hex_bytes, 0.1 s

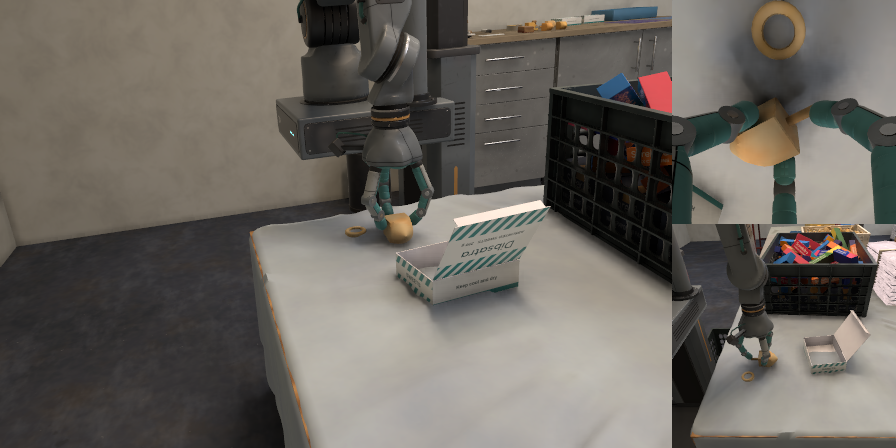R 72 321 868, 0 100 0, 73 0 69, 43, tips 0 -29 147, 26 15 147, -26 15 147. Camera 356, -3 35 94, 100 7 0

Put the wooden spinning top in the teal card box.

800800800800800800D1F80083E7E97B17CF7D88567D87CF
